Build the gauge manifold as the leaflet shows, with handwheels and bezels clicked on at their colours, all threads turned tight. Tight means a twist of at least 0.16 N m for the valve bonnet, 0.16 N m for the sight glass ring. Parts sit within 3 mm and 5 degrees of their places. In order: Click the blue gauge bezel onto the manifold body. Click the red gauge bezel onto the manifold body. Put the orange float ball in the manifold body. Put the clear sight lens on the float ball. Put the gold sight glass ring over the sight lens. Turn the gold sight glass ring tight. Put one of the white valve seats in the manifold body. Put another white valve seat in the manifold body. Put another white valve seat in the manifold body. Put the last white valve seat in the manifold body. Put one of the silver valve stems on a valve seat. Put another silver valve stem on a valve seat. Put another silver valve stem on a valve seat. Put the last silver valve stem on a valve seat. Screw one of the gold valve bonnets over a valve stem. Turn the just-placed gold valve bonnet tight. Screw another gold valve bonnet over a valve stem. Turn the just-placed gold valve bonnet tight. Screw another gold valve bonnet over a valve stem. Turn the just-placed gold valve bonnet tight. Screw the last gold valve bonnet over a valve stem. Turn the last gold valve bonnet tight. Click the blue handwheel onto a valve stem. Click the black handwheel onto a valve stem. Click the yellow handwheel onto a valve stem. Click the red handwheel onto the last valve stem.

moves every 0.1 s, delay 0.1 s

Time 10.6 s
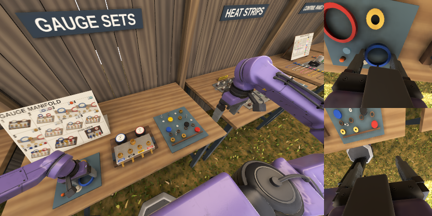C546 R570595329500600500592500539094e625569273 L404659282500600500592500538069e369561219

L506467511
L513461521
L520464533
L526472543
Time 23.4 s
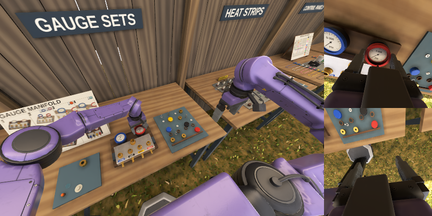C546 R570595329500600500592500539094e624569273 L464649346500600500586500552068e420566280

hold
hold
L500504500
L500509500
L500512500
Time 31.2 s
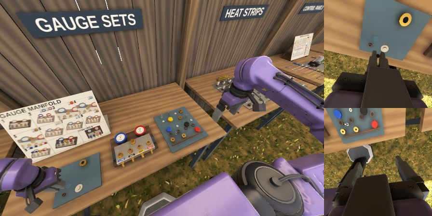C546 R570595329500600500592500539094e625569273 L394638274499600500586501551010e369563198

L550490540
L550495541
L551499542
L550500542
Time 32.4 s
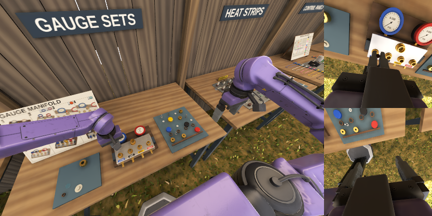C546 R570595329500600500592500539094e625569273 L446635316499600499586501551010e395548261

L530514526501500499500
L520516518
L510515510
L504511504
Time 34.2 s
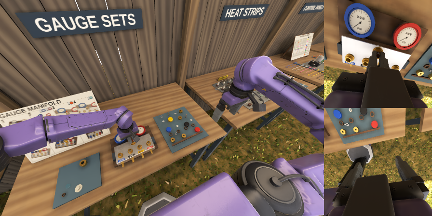C546 R570595329500600500592500539094e624569273 L456644325500600500586500551010e403555270

L499500500500500500522
hold
hold
hold
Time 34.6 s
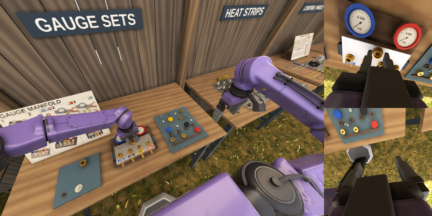C546 R570595329500600500592500539094e625569273 L456645325500600500586500551032e403555270

L499499499
L494494495
L486490489
L472488479
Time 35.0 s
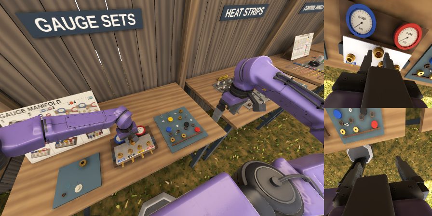C546 R570595329500600500592500539094e624569272 L454643324500600500586500551032e401553268

L461491471500501500500
L452494466
L450497463
L449499463
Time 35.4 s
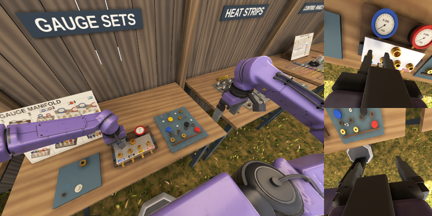C546 R570595329500600500592500539094e625569273 L439640313500600501586500550032e389550256

L449499462
L449500463499501500500
L449500462
L448500463
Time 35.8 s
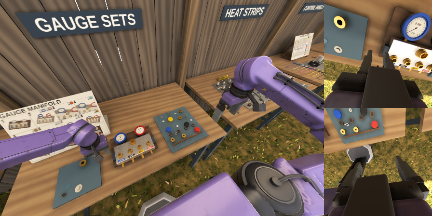C546 R570595329500600500592500539094e624569273 L422640301501600501587499550032e377549238

L448500463
L448502463
L449504462499501501500
L450509463
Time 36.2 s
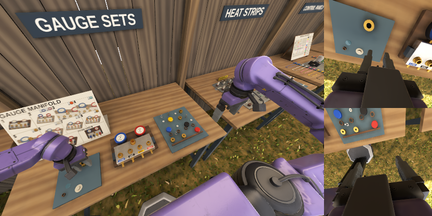C546 R570595329500600500592500539094e625569273 L403641288501600501587499549032e371553217

L452514464
L457521469
L465526474
L476528483
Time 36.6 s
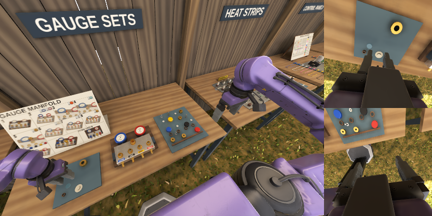C546 R570595329500600500592500539094e625569273 L388647277501600501587499549032e369563200

L486527490
L494520496
L498513499
L499506500
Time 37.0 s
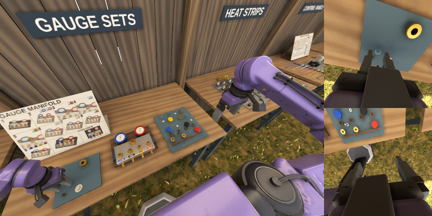C546 R570595329500600500592500539094e625569272 L385655274500600500587500549032e369566199

L500504500
hold
hold
hold
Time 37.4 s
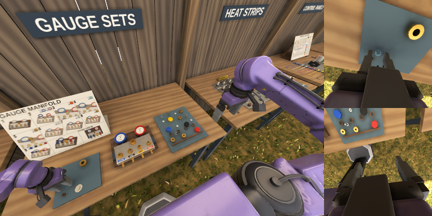C546 R570595329500600500592500539094e625569273 L385656274500600500587500549032e369565200

L501507500
L501513499
L501513499500501500500
L500507500
hold
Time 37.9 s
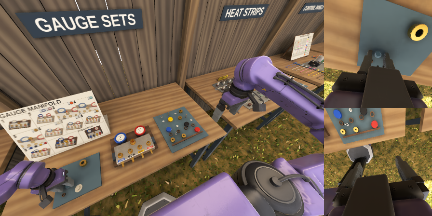C546 R570595329500600500592500539094e625569273 L385659274500600500588500548032e368565202

L500501500
hold
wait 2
L500500500500500500484
hold
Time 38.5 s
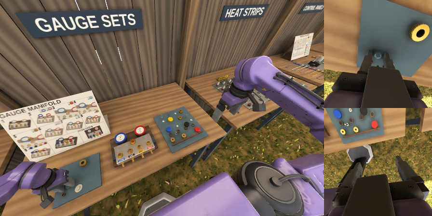C546 R570595329500600500592500539094e625569273 L385660274500600500588500548032e368565202

hold
L500500500500500500496
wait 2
L500498500
L501488500
L502475501
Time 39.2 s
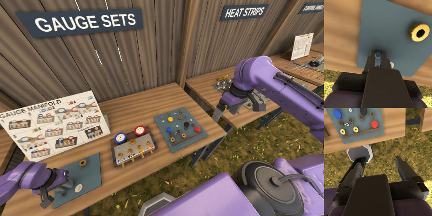C546 R570595329500600500592500539094e625569273 L385659274500600500588500548018e368565202

L509459506
L517450513
L529452521
L539460529
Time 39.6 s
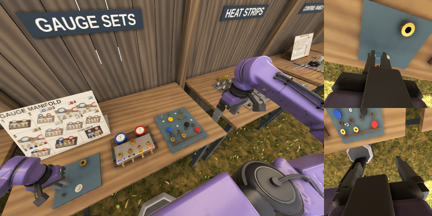C546 R570595329500600500592500539094e625569273 L389645277500600500588500548018e369561202

L548473535
L553482538
L555491539
L555496540
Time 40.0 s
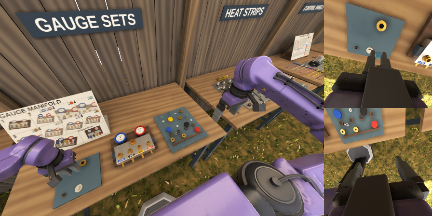C546 R570595329500600500592500539094e624569273 L405636288499600499588502548018e373549221

L556500540
L556501540
L556501540
L556501541
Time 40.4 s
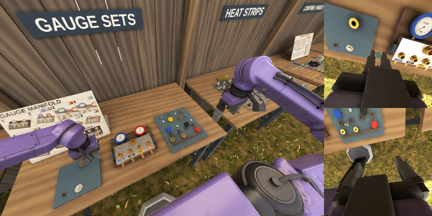C546 R570595329500600500592500539094e625569273 L424635302499600499588501548018e382545243

L556502541
L555504540
L551507537
L546510534
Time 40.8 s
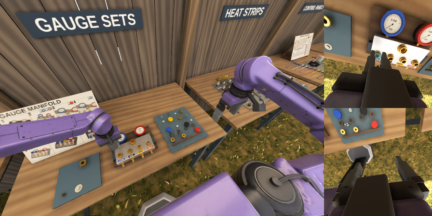C546 R570595329500600500592500539094e624569273 L444636316499600499588501548018e395547261

L536514526
L525516519
L513515510
L504511505
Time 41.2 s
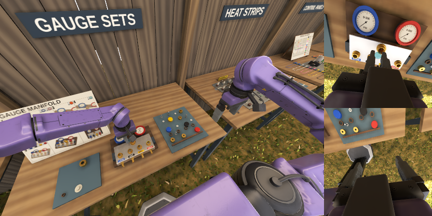C546 R570595329500600500592500539094e624569272 L456640324499600499588501548018e404552269

L500507501
L499504500
hold
hold
